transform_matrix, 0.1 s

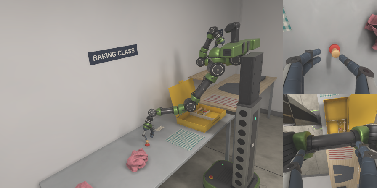R 265 -213 734, 0 0 -100, 100 0 0, 126, tips 0 -75 146, 12 74 147, -12 74 147. L 504 658 85, 0 0 -100, 10 99 0, 46, tips 0 32 145, 12 -31 146, -12 -31 146. Base. Camera -645 1680 1040, 72 -62 -32, -68 -73 -10
right matrix: 0.000 1.000 -0.002 0.265 1.000 0.000 0.000 -0.213 0.000 -0.002 -1.000 0.734; gripper: 0.126; thumb: 0.000 -0.075 0.146; index: 0.012 0.074 0.147; middle: -0.012 0.074 0.147
left matrix: -0.995 0.102 -0.003 0.504 0.102 0.995 -0.001 0.658 0.003 -0.001 -1.000 0.085; gripper: 0.046; thumb: 0.000 0.032 0.145; index: 0.012 -0.031 0.146; middle: -0.012 -0.031 0.146
base: 0.000 0.000 0.000

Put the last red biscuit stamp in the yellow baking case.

right matrix: 0.000 1.000 -0.002 0.265 1.000 0.000 0.001 -0.213 0.001 -0.002 -1.000 0.734
left matrix: -0.996 0.089 -0.004 0.510 0.089 0.996 -0.002 0.680 0.004 -0.003 -1.000 0.081; thumb: 0.000 0.033 0.145
